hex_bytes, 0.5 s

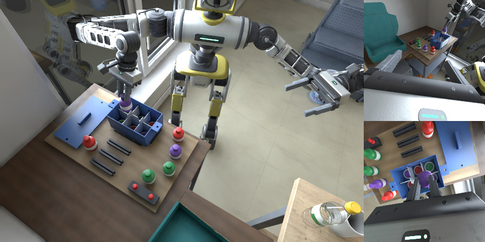R -185 636 505, -19 94 -27, -81 0 58, 23. L 400 517 419, -93 32 -20, -15 17 97, 110. Base. Camera 837, 4 85 53, 100 -5 0

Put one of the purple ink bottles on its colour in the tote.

6E49217C87EB81185DE1C800800800800800800000800800800
